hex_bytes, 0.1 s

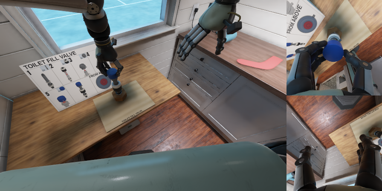R 220 226 361, 0 100 0, -99 0 -11, 126, tips 0 -75 145, 23 74 147, 0 74 147, -23 74 147. L -159 364 401, -1 100 1, 94 1 -34, 48, tips 0 31 144, 23 -27 146, 0 -35 147, -23 -26 145. Camera 1437, 0 82 57, 100 0 0

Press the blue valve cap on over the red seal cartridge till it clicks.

8008008008008008000008008008008008008008008008008008008007FF806814800800800BCE8007F27F98008008008007F0801800800800
